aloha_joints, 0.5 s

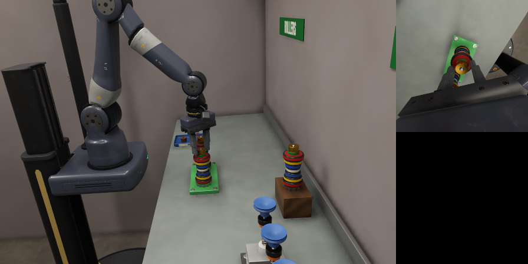R joints 10 23 110 0 47 -136, 397 -57 149, 1 0 -100, -80 -60 0, 40. Torso joints 520. Base. Camera 443 -1019 580, -5 93 -36, 100 2 -9
[0.167, 0.397, 1.919, -0.005, 0.819, -2.377, 0.36, 0.520, 0.000, 0.000, 0.000]

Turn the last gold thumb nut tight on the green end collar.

[0.168, 0.398, 1.919, -0.006, 0.817, -2.307, 0.16, 0.520, 0.000, 0.000, 0.000]
